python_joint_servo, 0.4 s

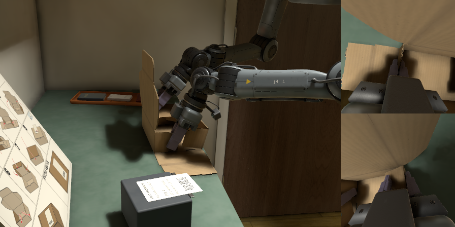R joints 1 13 -32 99 9 -53 24, 522 -93 879, 66 14 -74, 10 -99 -9, 41. L joints 12 20 -44 92 -7 -69 58, 490 111 828, 44 3 -90, 8 -100 1, 7. Torso joints 537. Base. Camera 624 1017 1242, -13 -93 -33, -99 13 2
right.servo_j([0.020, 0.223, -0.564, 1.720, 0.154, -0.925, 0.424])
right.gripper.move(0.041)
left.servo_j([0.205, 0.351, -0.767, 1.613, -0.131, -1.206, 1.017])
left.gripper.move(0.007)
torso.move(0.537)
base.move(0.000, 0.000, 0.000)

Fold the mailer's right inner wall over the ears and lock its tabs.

right.servo_j([0.020, 0.223, -0.568, 1.715, 0.157, -0.925, 0.423])
right.gripper.move(0.040)
left.servo_j([0.205, 0.353, -0.769, 1.614, -0.127, -1.204, 1.018])
left.gripper.move(0.032)
